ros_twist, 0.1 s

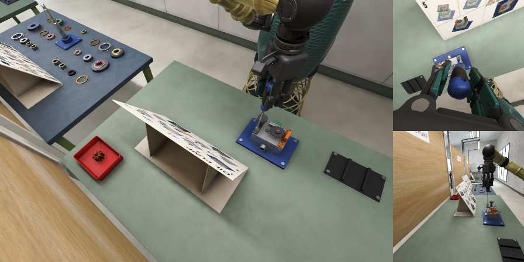R 730 -18 274, 0 0 -100, -76 -65 0, 42. Base. Camera 1121 -18 674, -44 -29 -85, -43 90 -8

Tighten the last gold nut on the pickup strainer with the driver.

twist: {linear: {x: 0.000, y: 0.000, z: 0.000}, angular: {x: 0.00, y: -0.02, z: 0.04}}
gripper: {position: 0.042}
cmd_vel: {linear: {x: 0.000, y: 0.000}, angular: {z: 0.00}}
